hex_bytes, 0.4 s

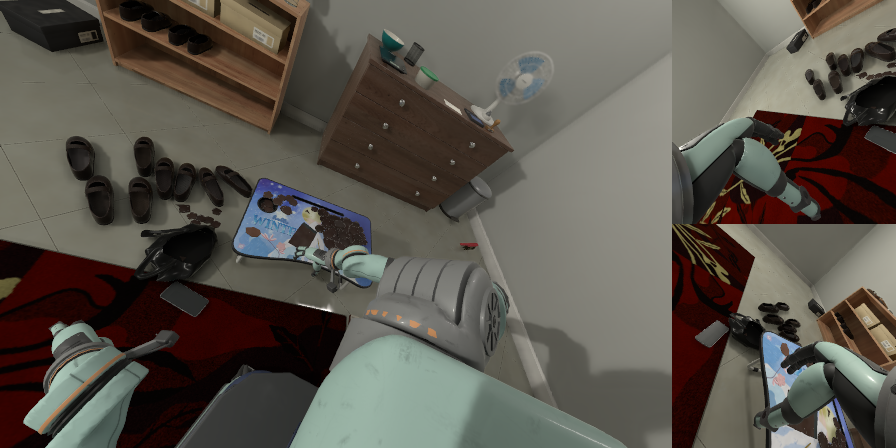R 200 643 313, 0 100 0, -80 0 60, 65, tips 13 1 105, 18 78 106, 3 78 105. L -181 573 54, 0 100 0, 85 0 -53, 81, tips 13 10 103, 18 -89 104, 3 -90 105. Camera 1066, 35 73 58, 90 -44 0

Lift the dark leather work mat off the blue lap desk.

3EB9F894980E800A5875C80088D8047FF7978048017B6801800800800800800800000800800800800800800800800800
